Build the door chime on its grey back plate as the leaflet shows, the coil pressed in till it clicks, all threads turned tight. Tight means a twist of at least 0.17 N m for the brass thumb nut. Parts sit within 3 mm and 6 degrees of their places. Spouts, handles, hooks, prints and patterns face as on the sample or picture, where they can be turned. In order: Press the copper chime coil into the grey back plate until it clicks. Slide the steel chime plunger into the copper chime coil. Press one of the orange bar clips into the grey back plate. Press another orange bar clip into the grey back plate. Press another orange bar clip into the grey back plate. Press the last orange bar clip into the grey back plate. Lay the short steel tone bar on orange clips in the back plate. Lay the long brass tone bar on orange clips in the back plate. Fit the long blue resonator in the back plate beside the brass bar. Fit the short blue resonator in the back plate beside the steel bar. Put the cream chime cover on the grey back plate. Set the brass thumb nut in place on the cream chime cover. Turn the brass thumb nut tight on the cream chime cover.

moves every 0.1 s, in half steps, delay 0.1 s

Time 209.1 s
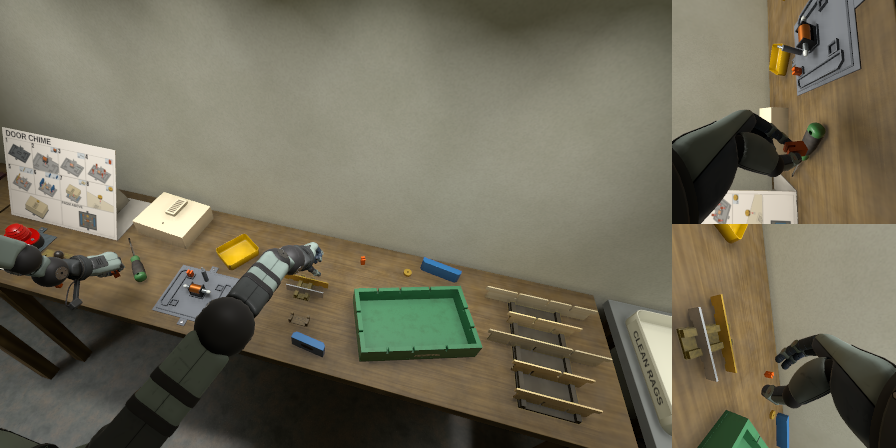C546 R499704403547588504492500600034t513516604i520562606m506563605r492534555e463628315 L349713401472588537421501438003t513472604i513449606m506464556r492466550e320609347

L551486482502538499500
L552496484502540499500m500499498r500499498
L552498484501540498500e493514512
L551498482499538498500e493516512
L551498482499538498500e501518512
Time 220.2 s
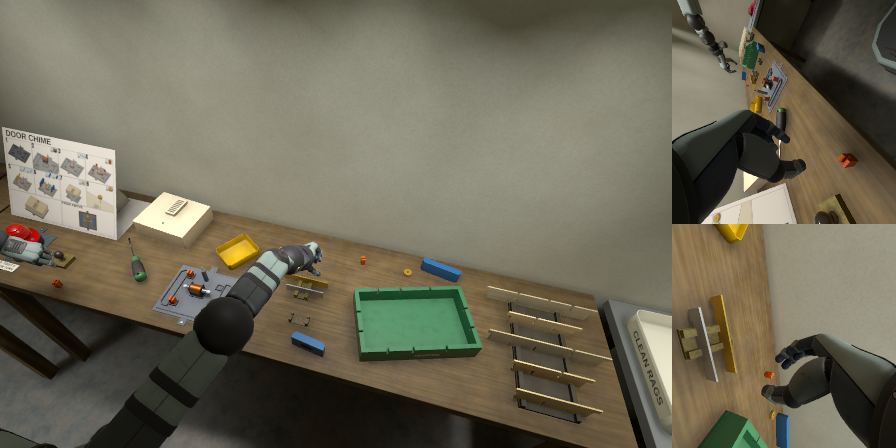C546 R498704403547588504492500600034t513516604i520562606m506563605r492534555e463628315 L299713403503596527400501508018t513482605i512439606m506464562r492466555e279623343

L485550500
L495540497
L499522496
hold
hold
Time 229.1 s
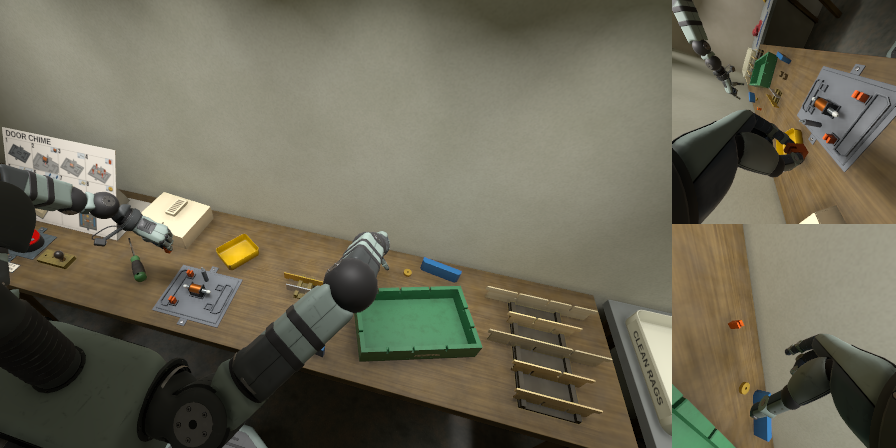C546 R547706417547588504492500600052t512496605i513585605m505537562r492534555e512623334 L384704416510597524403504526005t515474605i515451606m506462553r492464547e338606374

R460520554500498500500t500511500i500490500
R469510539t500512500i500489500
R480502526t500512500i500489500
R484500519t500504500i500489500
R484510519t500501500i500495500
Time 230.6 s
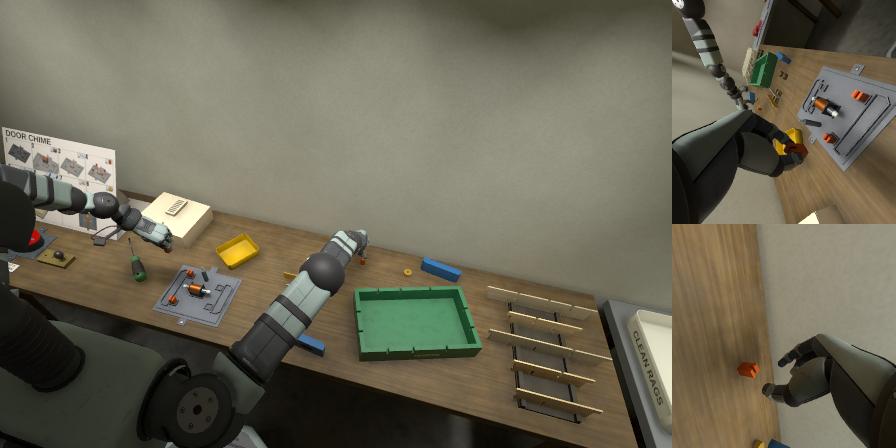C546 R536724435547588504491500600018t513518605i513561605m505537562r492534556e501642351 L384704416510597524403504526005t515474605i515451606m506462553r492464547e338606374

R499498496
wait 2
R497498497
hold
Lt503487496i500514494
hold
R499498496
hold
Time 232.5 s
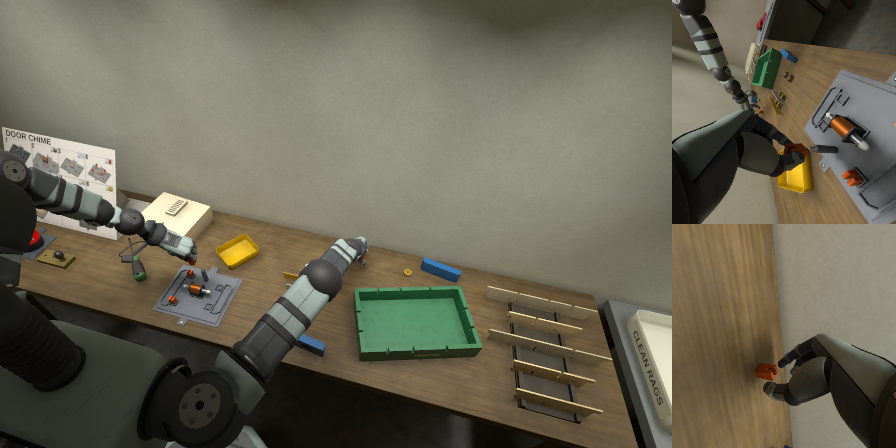C546 R537733435547588504491500600013t513522604i513558605m505536562r492534555e500650352 L404710409511596526402505521005t516474605i513451606m506462553r492464547e350607377

Ri499498501m500500501r500500501 L527502487499498498500
L533510485501498496500
Rt500503500i500496500 L543522482501496496500
Rt500504500i501494500 L535538484
Ri501494500 L520548491
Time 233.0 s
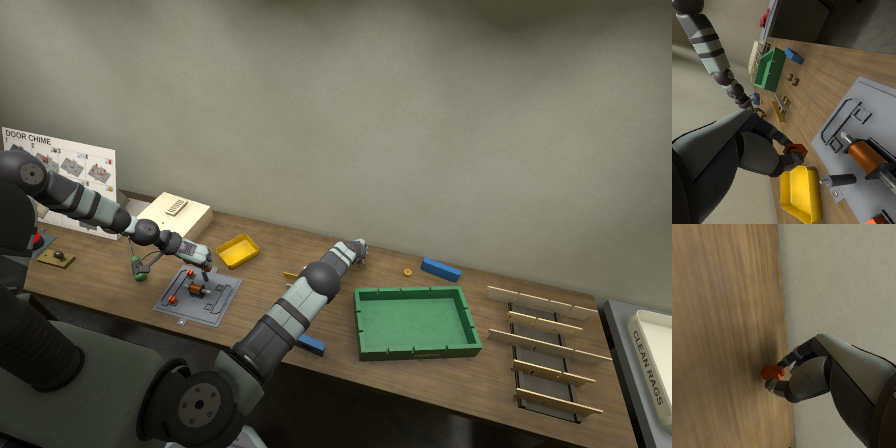C546 R536735435547588504491500600007t513526604i513554606m505536562r492534556e499652353 L415713405512596527402508519005t515474605i513451606m506462553r492464547e357609379

Rt499500500i500499500 L507552494t498487496
R497494497t500504499i500495498r500500499 L501552496
R497482497t501509497i501491496m500500497r500500497 L498548499
R499464496t502512496i502489496 L498540499502498499500
R499446496 L497524497
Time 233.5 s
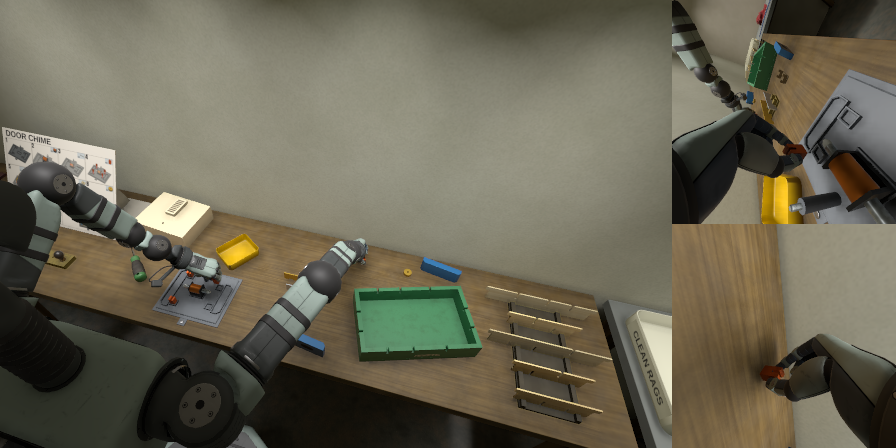C546 R536734435547588504491500600005t513527604i513551605m505536562r492534555e499651352 L418726404512596527402508518005t513474605i513451606m506462553r492464547e362620385

R497432497t501512496i502489496m500500497r500500498
R492414494500496500500r500500498e510442485
R485406490500490500500m500500497r500500498 L498498499
R468426480500480500500
R453456471500470500500m500500497r500500498
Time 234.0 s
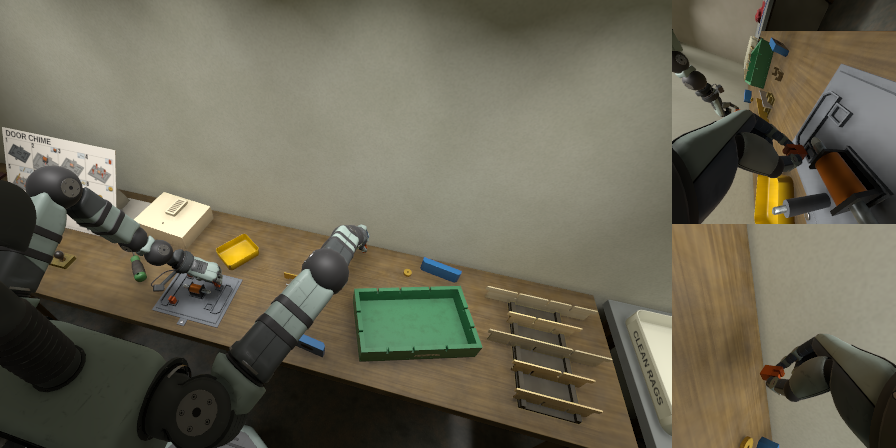C546 R535715434547588506488500599003t513528604i513551605m505537557r492534551e502635348 L418729404512595528402507518005t512474605i513451606m506462553r492464547e362623386

R446480469502464499500
R448492468502462499500 Lt502487496
R446498469501462502500m500501498r500501498
R448498468501462502500
R446494469500462500500
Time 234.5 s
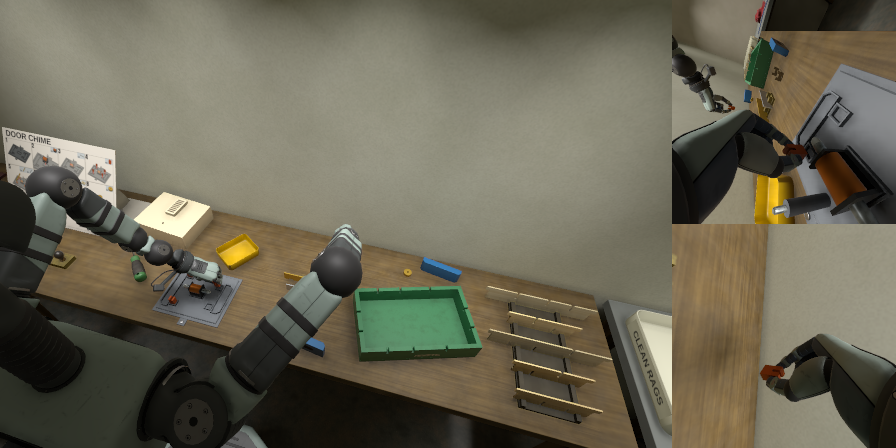C546 R520710427541588523454499589004t513528604i513551605m506537554r492534548e508623338 L418729404512595528402507518005t513474605i513451606m506462553r492464547e362623386

R446492469500462500500
R446492469501462502500r500501499e513494480
R448492468501462502500e514498482
R448490468501462502500
R448488468500462500500
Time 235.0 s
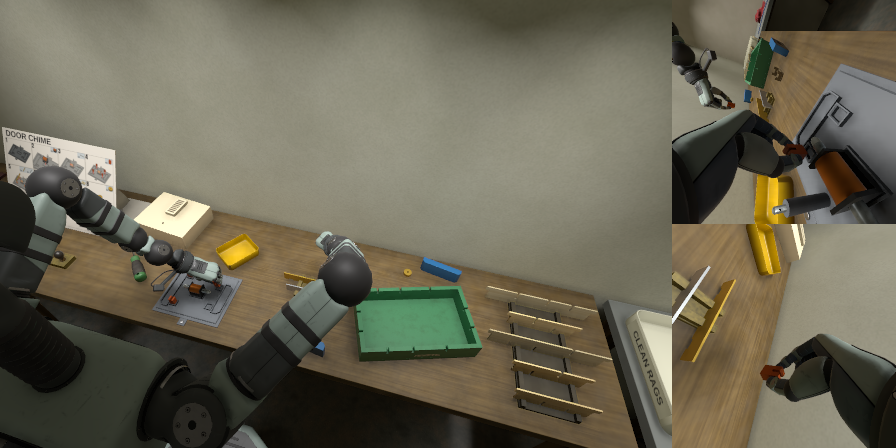C546 R507709420532588535429498570004t513528604i513551605m506538553r492536547e511620333 L418729404512595528402507518005t513474605i513451606m506462553r492464547e362623386

R446486469500464500500
R446486469501464502500
R446486469501462502500
R449486470500462500500
R456488474500468500500
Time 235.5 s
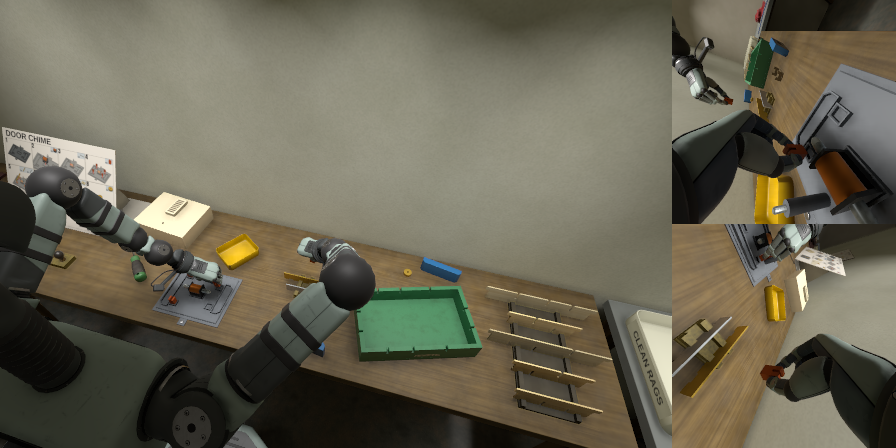C546 R493706412517588544409497541004t513528604i513551605m506538553r492536547e511617330 L418729404512595528402507518005t513474605i513451606m506462553r492464547e362623386

R466488480500476500500
R480494489500486500500
hold
hold
hold
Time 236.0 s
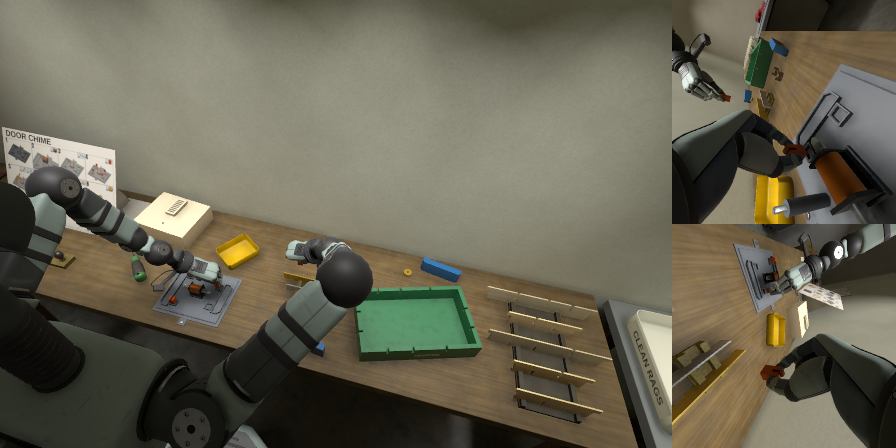C546 R486704409509588546403497524004t513528604i513551605m506538553r492536547e510615330 L418729404512595528402507518005t513474605i513451606m506462553r492464547e362623386

hold
R497498497t502512497i501489497
hold
hold
R499498498
hold
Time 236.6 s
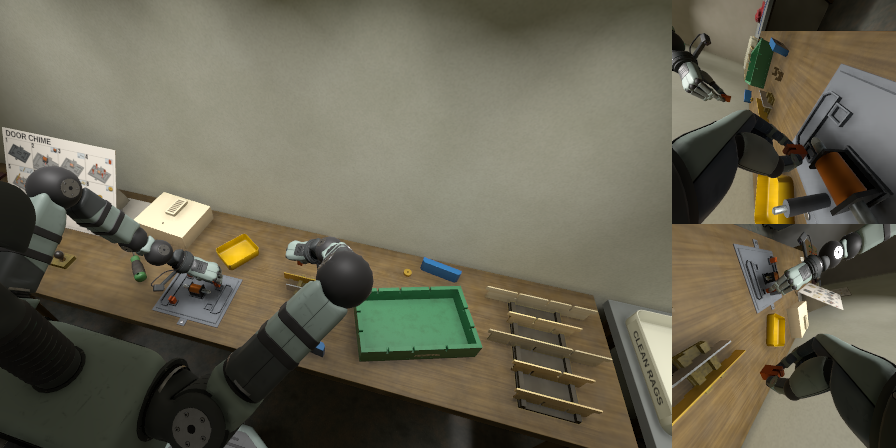C546 R486704409509588546403497524004t514528604i513552606m506538553r492536547e510615330 L418729404512595528402507518005t513474605i513451606m506462553r492464547e362623386

hold
hold
L502506499496506507500
L506516500493510514500
L506518500495506512500
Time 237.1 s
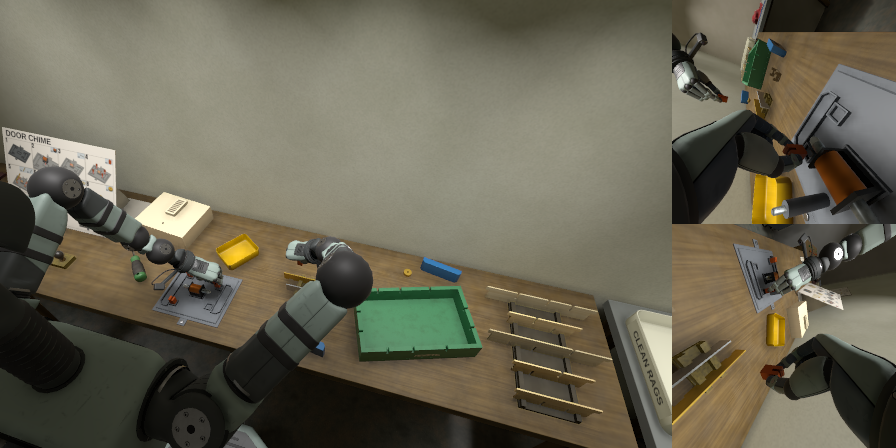C546 R486704408509588546403497524004t514528604i513552606m506538553r492536547e510615330 L418730404509596526402504520005t513474605i513451606m506462553r492464547e363623386

L501514498498502507500
L499508496
hold
hold
hold
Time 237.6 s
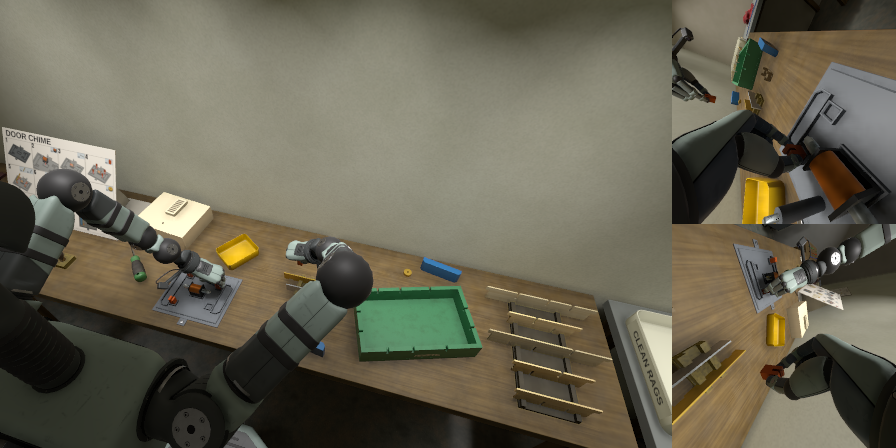C546 R486704408509588546403497524004t514528604i513552606m506538553r492536547e510615330 L419733404505597524402500522005t513475605i513452605m506462553r492464547e367625386

hold
Lt501493498i501506498
Lt501500500i500500501
Lt500501500i500499500
hold
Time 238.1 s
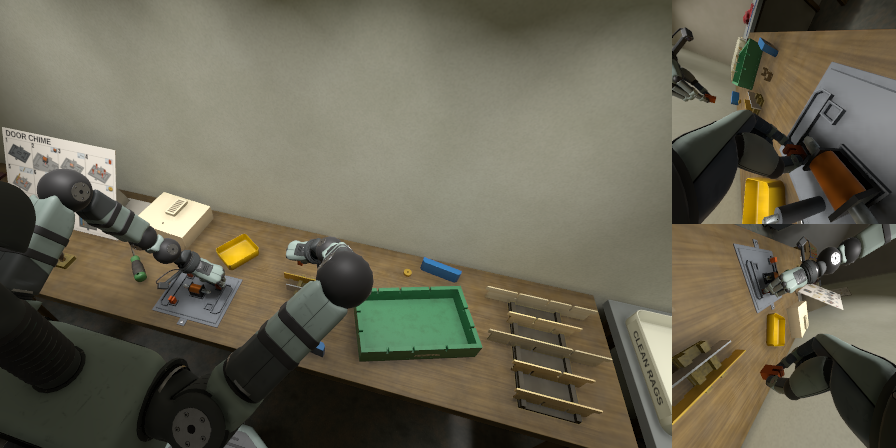C546 R486704409509588546403497524004t514528604i513552606m506538553r492536547e510615330 L419733404505597524402500522007t512476605i513450606m506462553r492464547e367625386

Rt500511496i502488496 Lt500501500i500499499
L498498499t500501500
Lt500505500i499495500
Li499494500m500499503r500501504
Lt500502500m500501506r500502505
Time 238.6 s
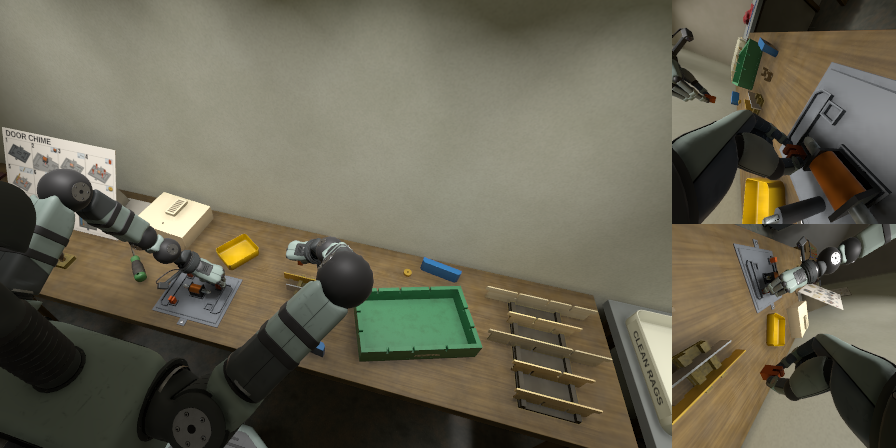C546 R486704409509588546403497524004t513528604i513552606m506538553r492536547e510615330 L419733404505597524402500522012t512479605i513447605m506462553r492464547e367624386

Lt500499500m500502507r500502507
Lt500497500i500499500m500501504
Lr500500503
Lm499500502r500500502
hold
L498494499
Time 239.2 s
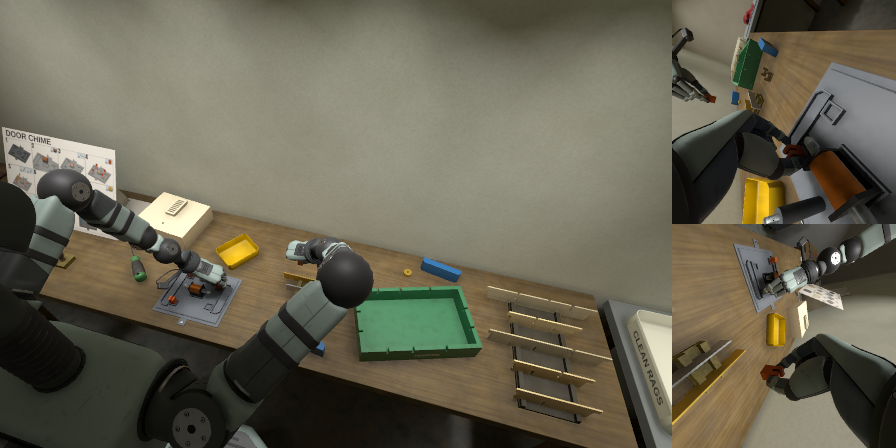C546 R486704409509588546403497524004t513528604i513552606m506538553r492536547e510615330 L419733404505597524402500522012t512478605i512443605m505463560r492466555e367624386

L498482499m500500502
L494474500
L485474504
L477484506
L475498507
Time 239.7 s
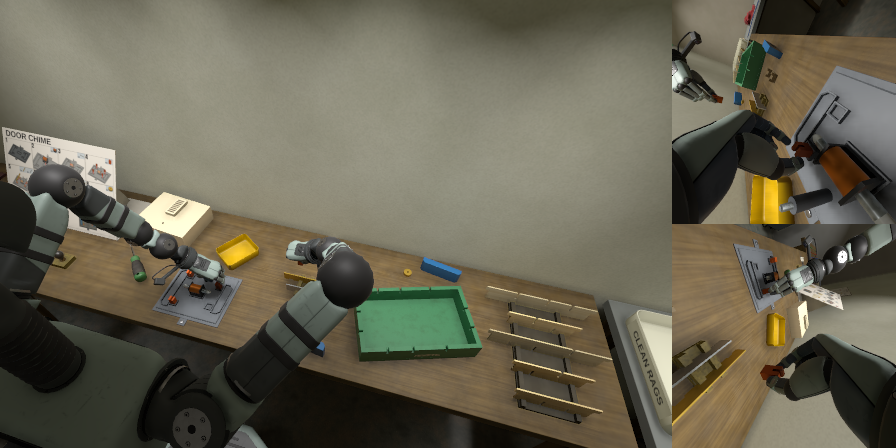C546 R486704408509588546403497524004t513528604i513552606m506538553r492536547e510615330 L417728405505597524402500522012t512478605i513443605m505464562r492466555e366621385

L483508505
L490512503
L496514499
L497514497
L497516495
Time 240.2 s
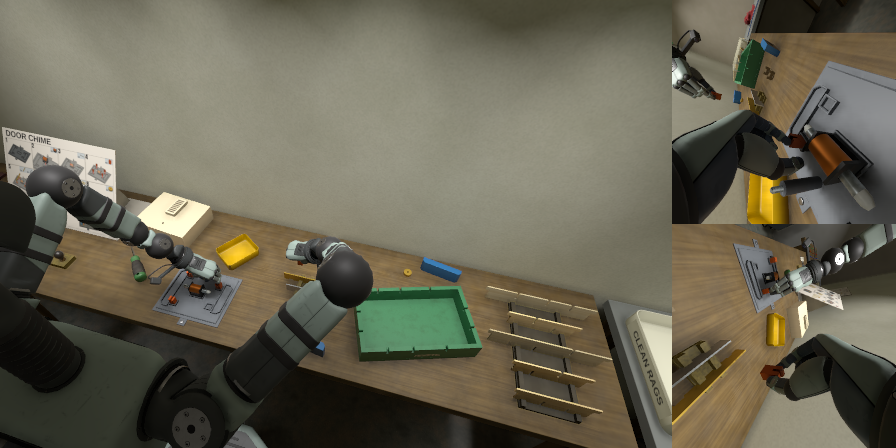C546 R486704408509588546403497524004t513528604i513552606m506538553r492536547e510615330 L414731406506597524402501522011t512478605i512445605m505463562r492466555e363623386

L495518495
L493518496
L493518496i500497501
Li500497501
Li500496501
hold
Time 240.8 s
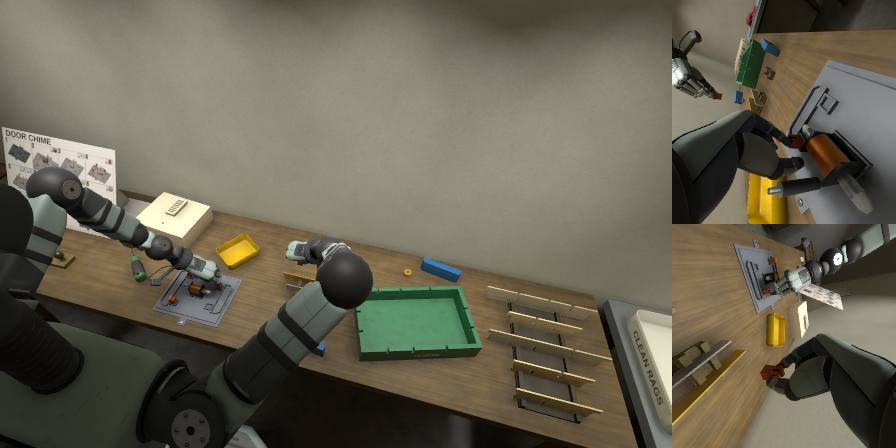C546 R486704408509588546403497524004t513528604i513552606m506538553r492536547e510615330 L414731406508597524402502522011t512478605i513445605m505463562r492466555e363623386

hold
Li500495502
L495518495
hold
Li500494502
Li500494501
Li500493501
hold
L495512497i500493502
L495506497i500492502
L496502499
L498498499
L498490499
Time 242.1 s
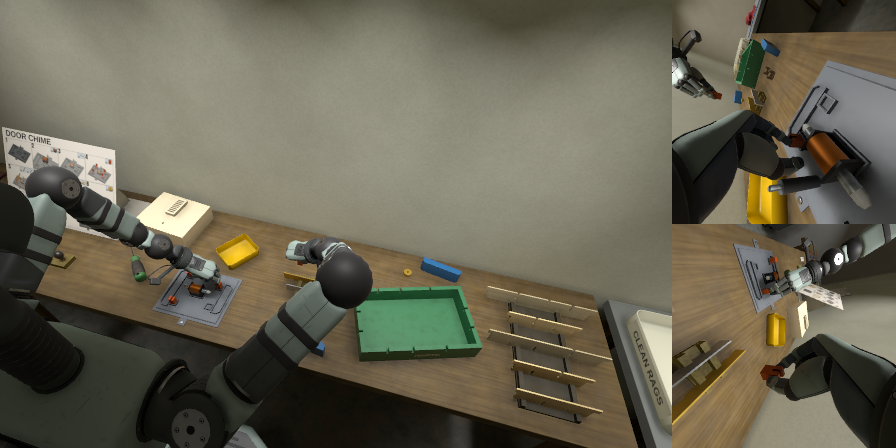C546 R486704409509588546403497524004t513528604i513552606m506538553r492536547e510615330 L414731406507597524402501522012t512478605i513443606m505463562r492466555e363623386

L499484498
Li500498500
L499494496i500504499
Li500505499
Li500505499
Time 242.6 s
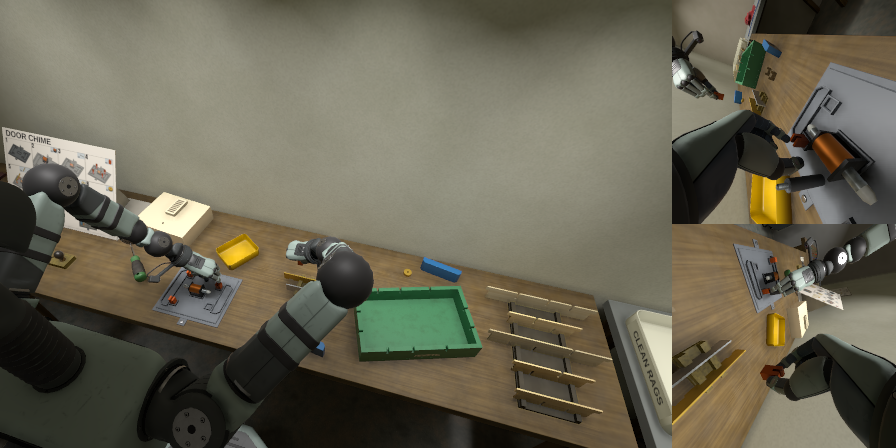C546 R486704408509588546403497524004t513528604i513552606m506538553r492536547e510615330 L414728406506597524402500522014t512478605i513439606m505463562r492466555e363620385

hold
hold
L499474498t500503500i499497500
L500446500t500507500i499494500
L501422502502496499500t501509500i500492500
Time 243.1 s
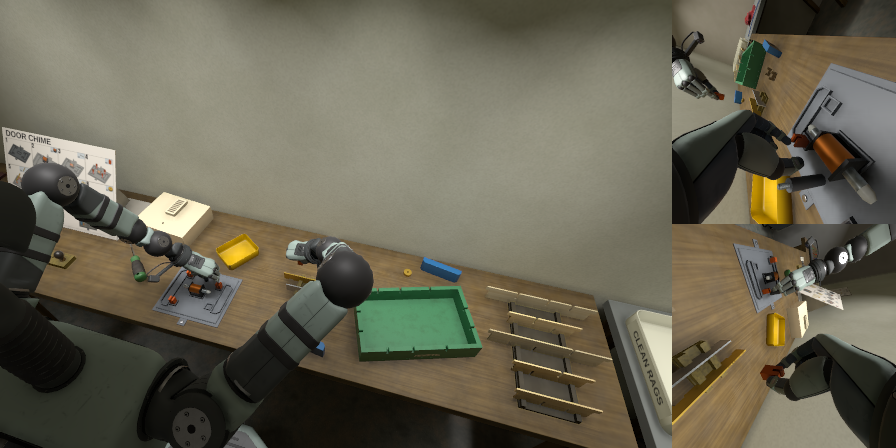C546 R486704409509588546403497524004t513528604i513552606m506538553r492536547e510615330 L414727406506597524402500522012t512478605i513443606m505463562r492466555e363619384

L503418505502490499500t500507500
L510438514500480500500
L517468525500470500500e505482488
L520488530502464499500
L520496530502464499500
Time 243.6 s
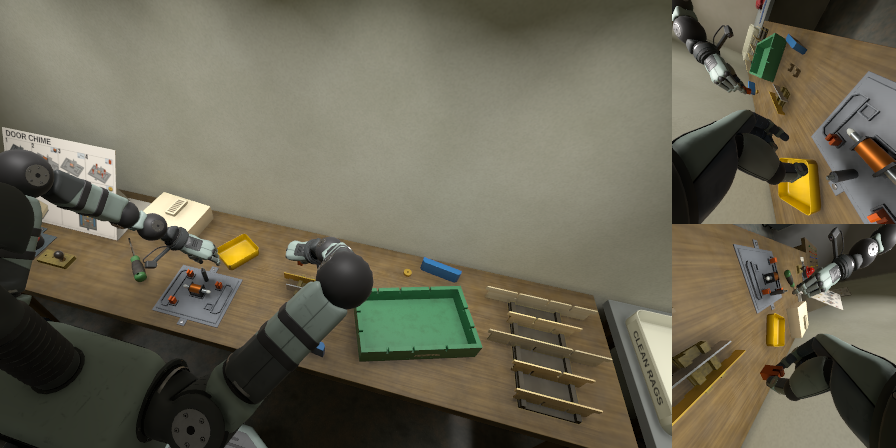C546 R486704408509588546403497524004t513528604i513552606m506538553r492536547e510615330 L416710409502597525400500508025t512487605i513435606m505463562r492466555e362606377

L520498528502464499500
L522498527502464499500
L522498527502464499500
L520496528502462499500
L520494528502462499500
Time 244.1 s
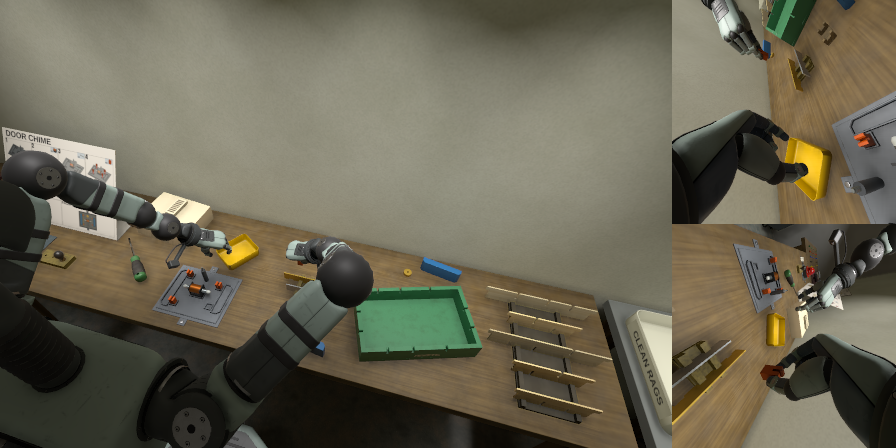C546 R486704408509588546403497524004t513528604i513552606m506538553r492536547e510615330 L422710418493596526403500474025t512487605i513435606m505463562r492466555e369606375

R493500498 L520494528500464500500
R470504489 L520494528501464502500
R445508481 L518494528501464502500
R421510473 L520490528500464500500
R404514467e480494518 L518490528500464500500
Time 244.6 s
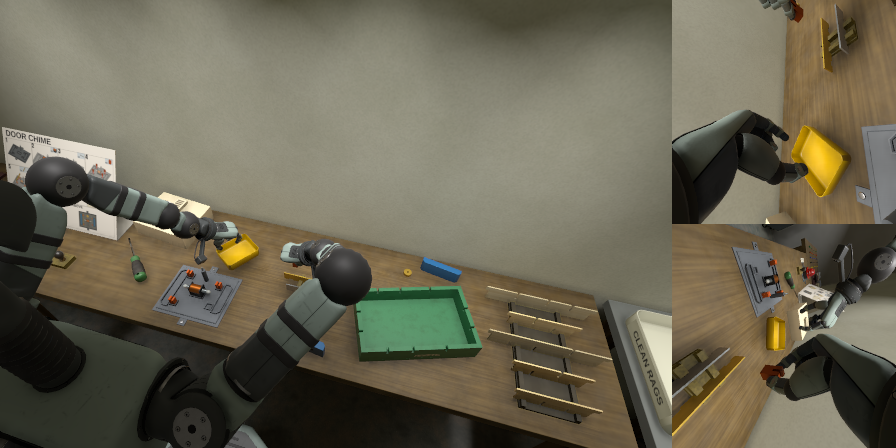C546 R479705406509588546403497524004t513528604i513552606m506538553r492536547e507613332 L427708427483596523420500440025t512487605i513435606m505463562r492466555e382608372

R398514465 L518488528502464501500
R398514465 L518488530502464501500e535528499
R398512465501498502500 L520488530502464501500e529534507
R396510466 L516488529501464502500e531536506
R398506467 L512488524500468500500e528534505
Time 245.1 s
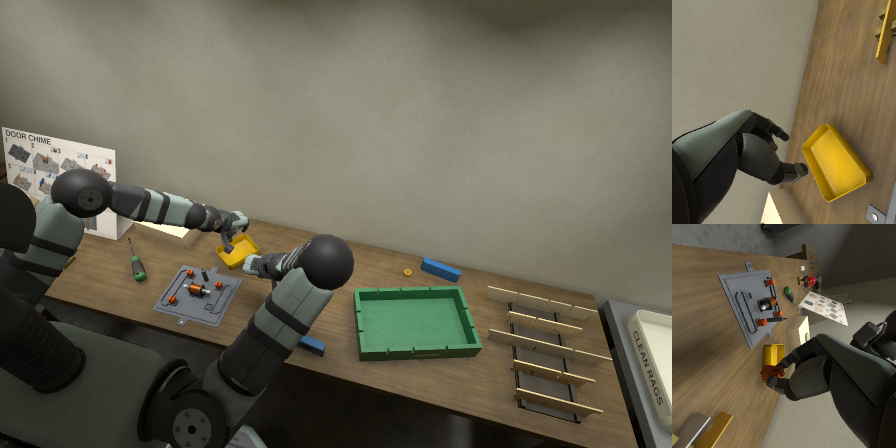C546 R455709398509588547403497523004t513528604i513552606m506538553r492536547e501612337 L432705434476595518441500419025t512487605i513435606m505463562r492466555e389613372

R398506465 L511492518500476500500e520534507
R397506463 L504494509502486499500e512524507
R402510466
R418520472
R438530477
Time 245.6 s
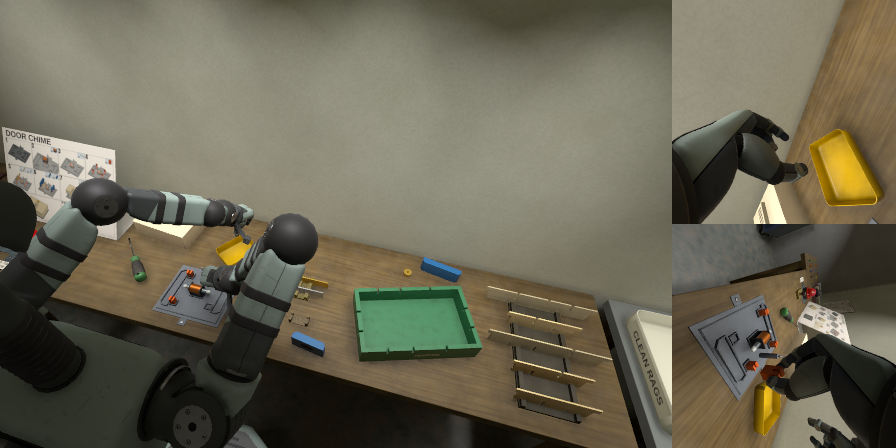C546 R428711390508588547403497523004t513528604i513552606m506538553r492536547e485611347 L435704439473595513457501410025t512487605i513435606m505463562r492466555e393618373

R457538485
R473544491
R481546492
R488548495
R495542495
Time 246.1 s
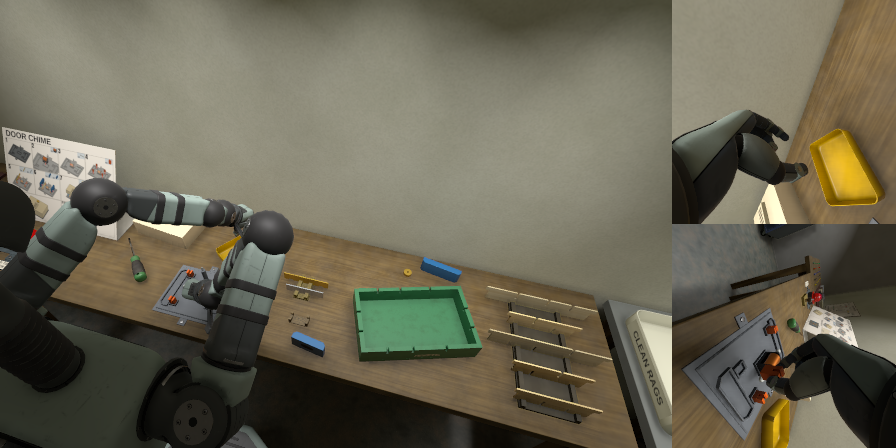C546 R417722387508588547403497523004t513528604i513552606m506538553r492536547e475620356 L435704439473595514457501410025t512487605i513435606m505463562r492466555e393618373

R499534496
R499520498
hold
hold
hold
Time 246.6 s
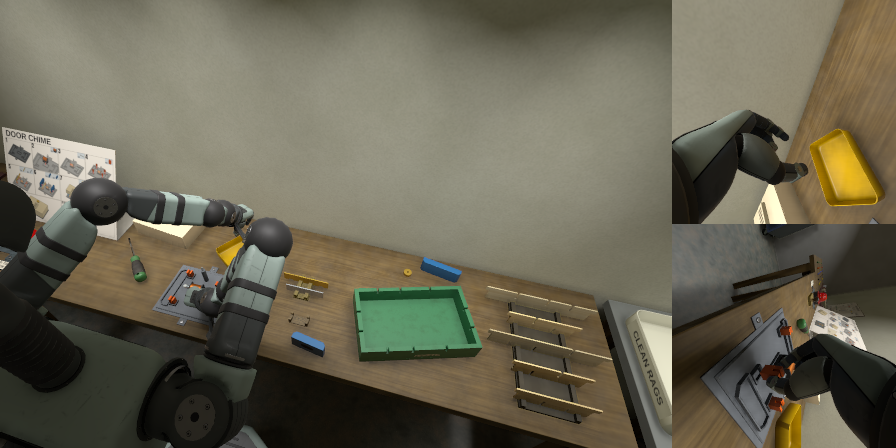C546 R417729387508588547403497523004t513528604i513552606m506538553r492536547e474627359 L435704439473595514457501410025t512487605i513435606m505463562r492466555e393618373

hold
hold
hold
R498500501
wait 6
R501508504498500499500
R502516508495498497500
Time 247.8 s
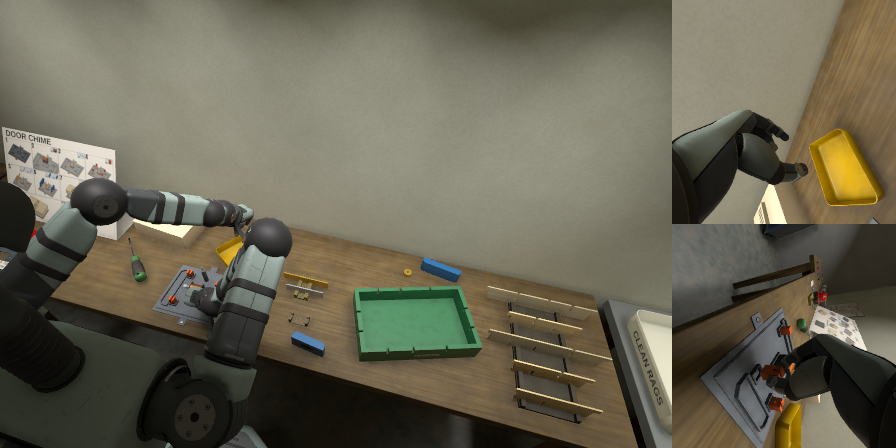C546 R417730387508588547403497523004t513528604i513552606m506538553r492536547e474627359 L435704439473595514457501410025t512487605i513435606m505463562r492466555e393618373

R500518506497498497500
R499514502
hold
hold
hold
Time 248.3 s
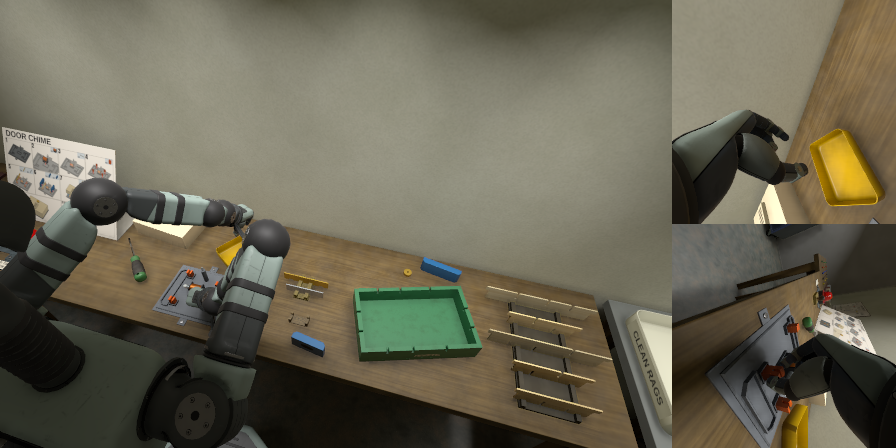C546 R417733388509589545402499522004t513528604i513551606m506538553r492536547e473630360 L435704439473595514457501410025t512487605i513435606m505463562r492466555e393618373

hold
R499500498
hold
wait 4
Rt500505499i501493498
Rt500499500i500499500
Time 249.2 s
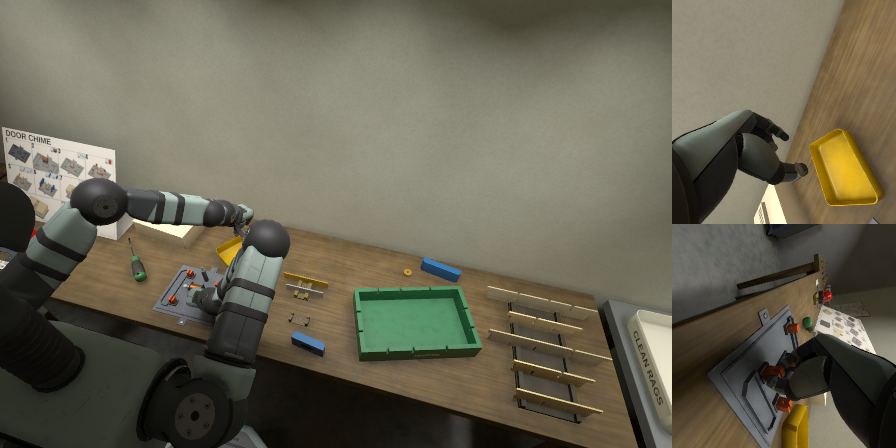C546 R417733388509589545402499522004t513528604i513552606m506538553r492536547e473630360 L435704439473595514457501410025t512487605i513435606m505463562r492466555e393618373

Ri500501500
hold
Rt500500499i500501500
Rt500499500i500501500
Rt500496500i500504500
hold
Rm500500502r500499502
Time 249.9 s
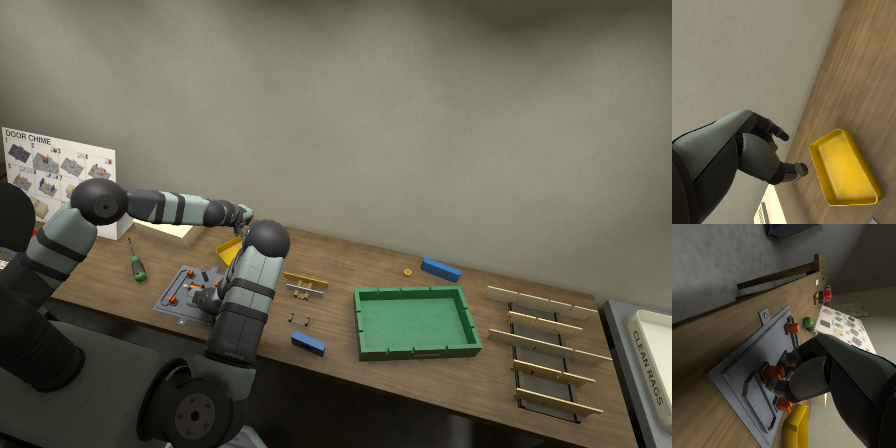C546 R417733388509589545402499522009t513525604i513555606m506538553r492536547e473630360 L435704439473595514457501410025t512487605i513435606m505463562r492466555e393618373

Rm500499505r500499504
Ri500500499m500498506r500499504
Rm500498504r500499505
Rm500499503r500499505
hold
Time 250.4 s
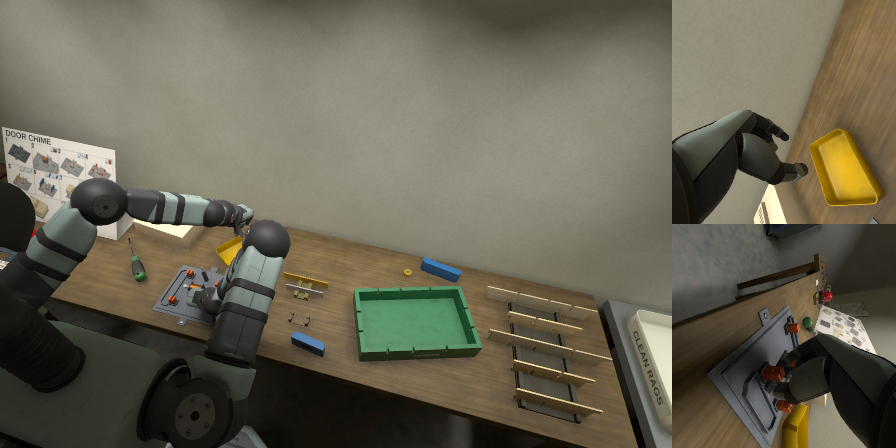C546 R417733388509589545402499522011t513523604i513557605m506535559r492534552e473630360 L435704439473595514457501410025t512487605i513435606m505463562r492466555e393618373

R499492498m500500502
R499478498
R505474497
R519478493m500501501
R525492493
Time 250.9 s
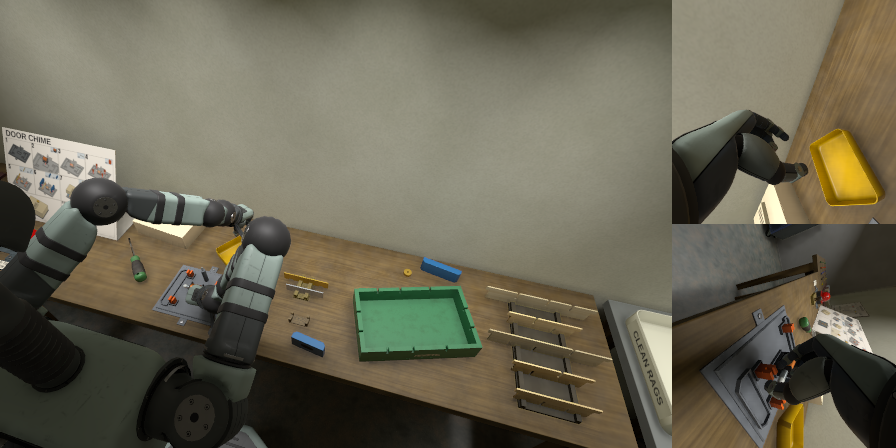C546 R419729388509589545402499522011t513523604i513557605m506535561r492534555e475625358 L435704439473595514457501410025t512487605i513435606m505463562r492466555e393618373

R517506495
R505514497m500501501
R501516498
R501516498
R501516496i500500501
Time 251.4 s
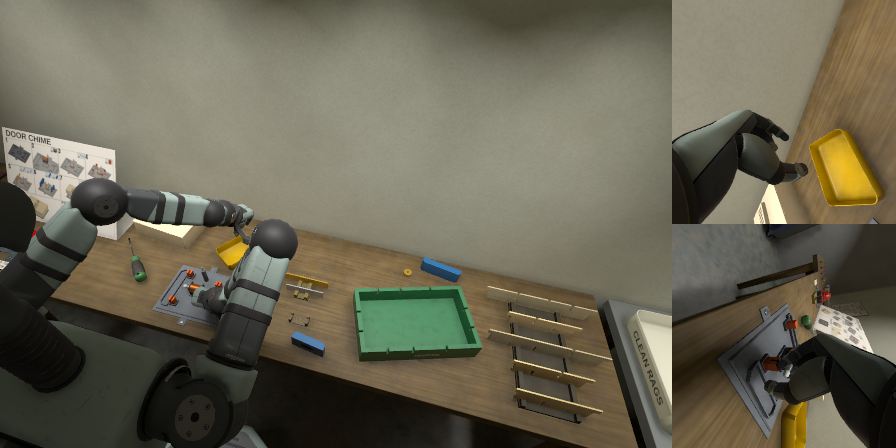C546 R421731387509589546402499522011t513523604i513556604m506537562r492534555e477627358 L435704439473595514457501410025t512487605i513435606m505463562r492466555e393618373

R501518496
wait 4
Ri500503501
hold
R503518495497500495500i500504502
hold
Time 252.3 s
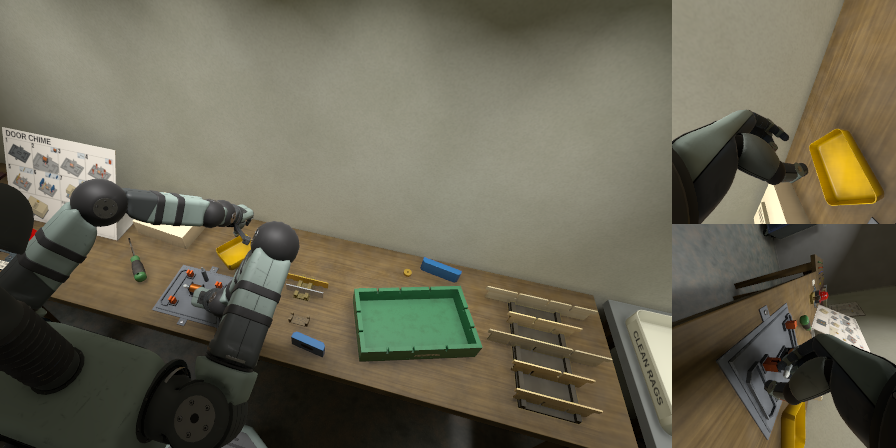C546 R421731387508588546403497522011t513523604i513555605m506537562r492534555e478629359 L435704438473595514457501410025t512487605i513435606m505463562r492466555e393619373

hold
Ri500504501
hold
R503518497i501505501
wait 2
R501508498i501505501
R502498499
R500490500i501504501
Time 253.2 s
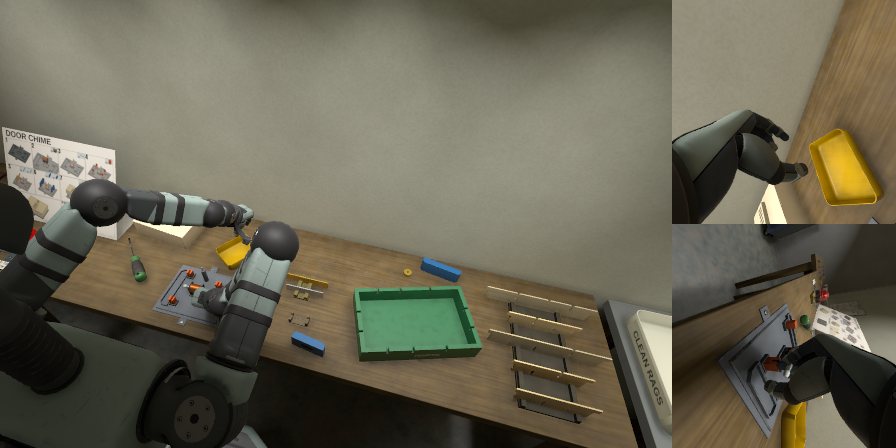C546 R422731387509588546403498523011t513523604i512557606m506537562r492534555e478628358 L435704438473595514457501410025t512487605i513435606m505463562r492466555e393619373

R498484499
R497486497i500501500
Ri499497499
hold
Ri499497499
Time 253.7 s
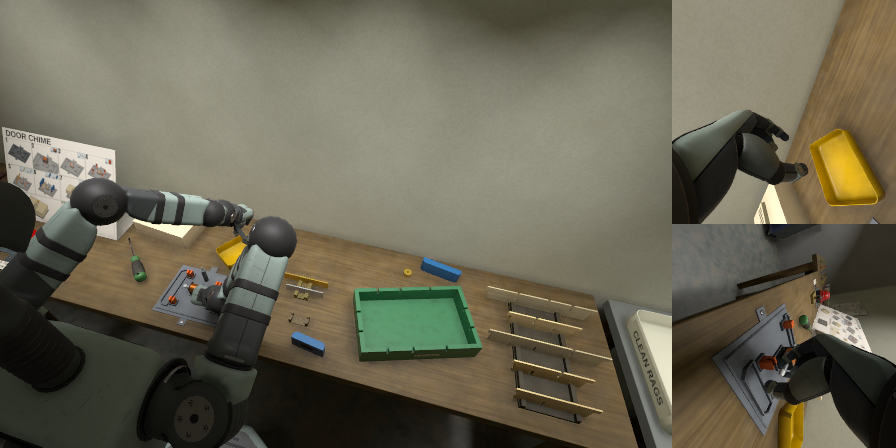C546 R422729387510589545403499522013t513523604i513559606m506537562r492534555e477625357 L435704439473595514457501410025t512487605i513435606m505463562r492466555e393618373

hold
Ri500499500
hold
hold
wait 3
R499476498e506484490
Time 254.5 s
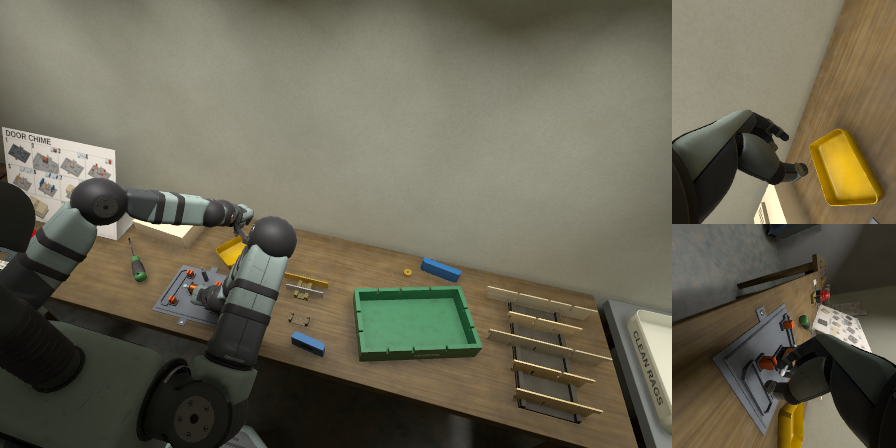C546 R422729387510589545403499522012t513523604i513557605m506537562r492534555e477625357 L435704439473595514457501410025t512487605i513435606m505463562r492466555e393618373

R499452498e509460479
R499432498
R499424498
R498434499
R498456499
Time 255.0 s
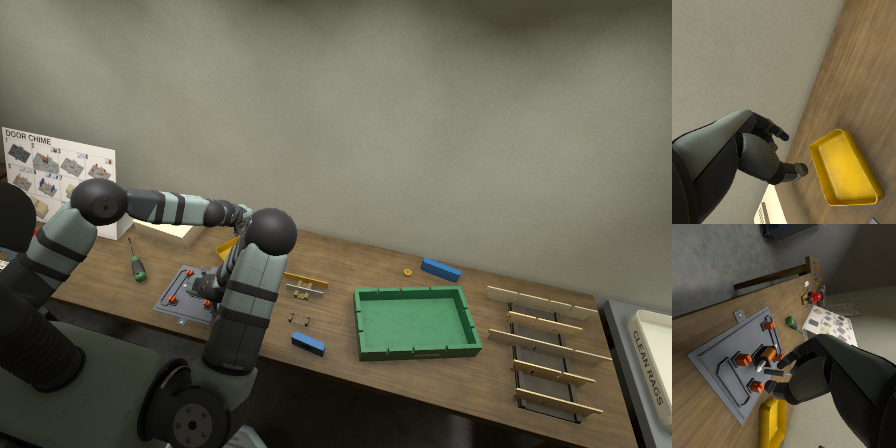C546 R422714387510589545403499522012t513523604i513557605m506537562r492534555e478613351 L435704439473595514457501410025t512487605i513435606m505463562r492466555e393618372

R498478501
hold
hold
hold
R499498496
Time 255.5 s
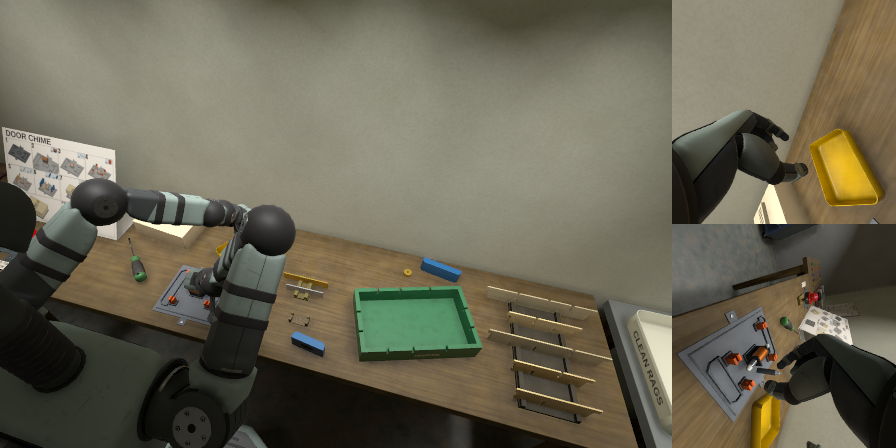C546 R422710387510589545403499523012t513523604i513557605m506537562r492534555e477608348 L435704439473595514457501410025t512487605i513435606m505463562r492466555e393619373

Rt500496501i500505501m499500504
Rt500486502i501515502m499502517
Rt500475501i503525501m498518536
Rt500472498i507526498m498546538
Rt500478497i505519497m500546526
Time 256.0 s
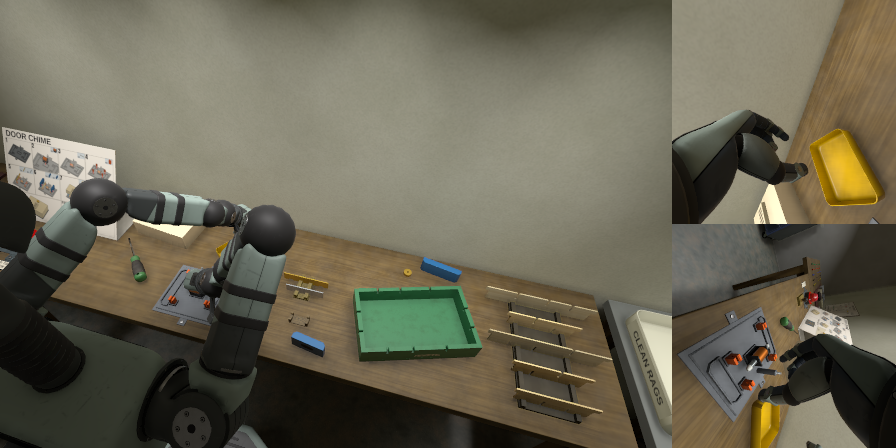C546 R422710387510589545403499523041t513506606i514576607m504543588r492534555e478608348 L435704439473595514457501410025t512487605i513435606m505463562r492466555e393619373

Ri505509498m502536509
Rm502518501
Rm501508500
Rm500504499
R502500499t500502500i500498500m500499499
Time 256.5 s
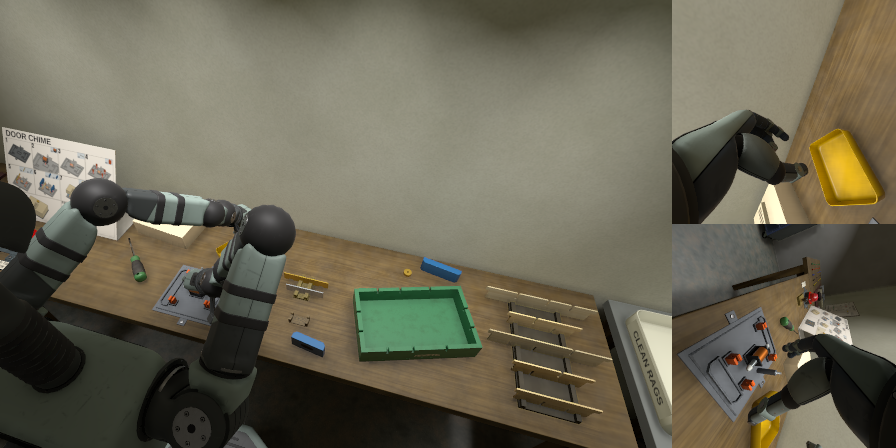C546 R422710387510589545403499523081t513489603i520588605m505589606r492534555e478608348 L435704439473595514457501410025t512487605i513435606m505463562r492466555e393619373

R516500504500512500500t500505501i500495500m500495499
R533498508498526501500t500508501i500492500m500492500
R544498511498534501500t500510501i500492499m500490500
R549498512498536501500t500511500m500489500
R549500512498538501500t500511500i500494499m500488500
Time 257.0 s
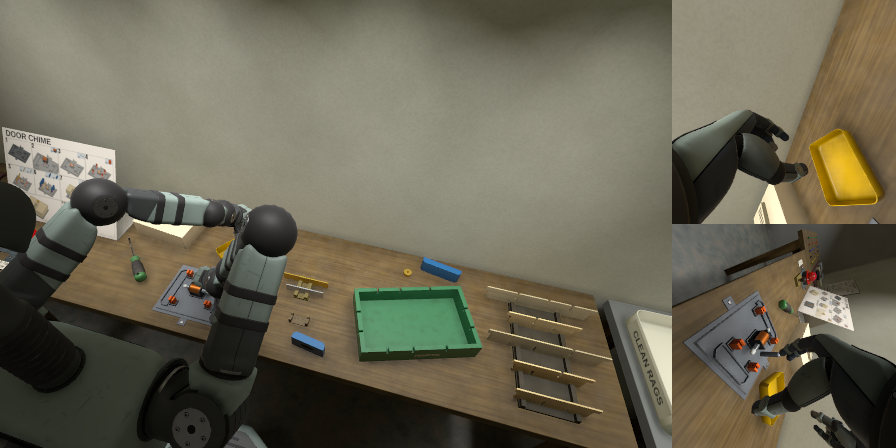C546 R430710389517589542409499540067t513499604i520577606m505580605r492534555e478607346 L435704439473595514457501410025t512487605i513435606m505463562r492466555e393619373

R549500512498538501500t500511500i500493500m500488500
R547500512498536501500t500512500i500490500m500489500
R549498514498538501500t500512500i500489500m500489500
R549498514498538501500t500511500i500489500m500489500
R549498514498538501500t500510500i500489500m500490500
